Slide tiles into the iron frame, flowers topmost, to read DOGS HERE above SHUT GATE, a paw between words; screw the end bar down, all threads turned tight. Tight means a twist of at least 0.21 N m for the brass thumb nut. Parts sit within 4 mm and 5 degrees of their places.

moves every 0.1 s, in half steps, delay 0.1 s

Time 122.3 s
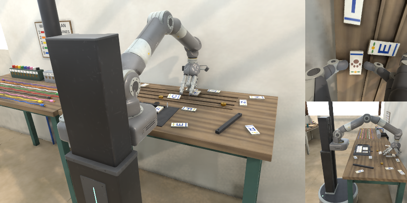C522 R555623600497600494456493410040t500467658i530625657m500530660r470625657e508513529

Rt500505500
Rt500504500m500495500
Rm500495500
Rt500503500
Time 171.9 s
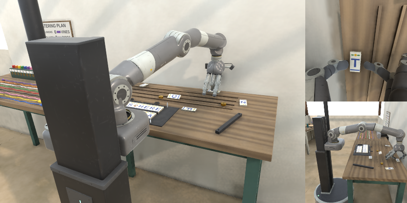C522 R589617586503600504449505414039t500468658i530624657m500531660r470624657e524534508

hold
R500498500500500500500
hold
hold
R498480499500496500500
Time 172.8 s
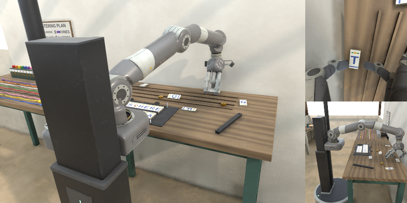C522 R588613584503600506459507409039t500468658i530624657m500531660r470624657e524527505

R476486469511424499500e521444439
R476492469512412502500e530468437
R485496474509410502500e535498453
R490500484505414504500e532522475
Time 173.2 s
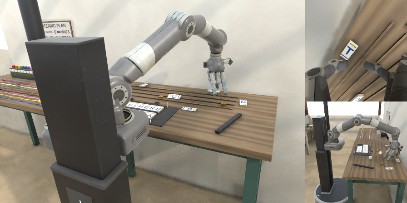C522 R583610578498599515515515402039t500468658i530624657m500531660r470624657e527514492

R492500491502416504500e525534495
R495500493502416504500e519542506
R495500490503416503500
R495500490502418504500
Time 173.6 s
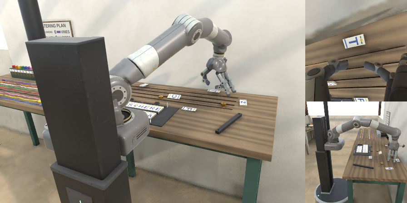C522 R581610575487598513572518433039t500468658i530624657m500531660r470624657e533520489

R494500492500420503500
R491502495500422503500
R492500494499422504500
R494498492499420504500
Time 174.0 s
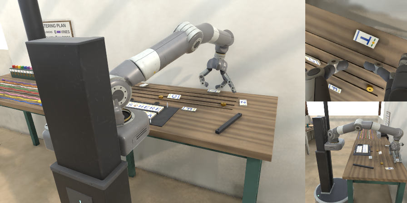C522 R579611573480598503597521488039t500468658i530624657m500531660r470624657e533528494

R492500494499420504500
R491500495497420503500
R490500494496420502500
R491504492496422502500
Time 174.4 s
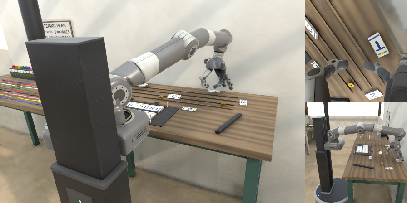C522 R578611571479597489586523546039t500468658i530624657m500531660r470624657e530536503

R492510491497426503500
R494518492497446503500
R494522492498476499500
R490518487e515476479
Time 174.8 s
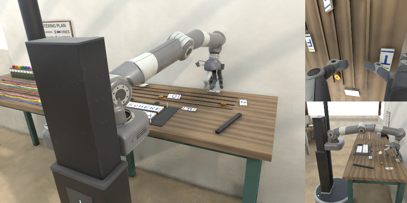C522 R577613569486597478551526582039t500468658i530624657m500531660r470624657e527537506

R487506478500500500500
R490498478
R493494486i500499501
R495492496i500500499
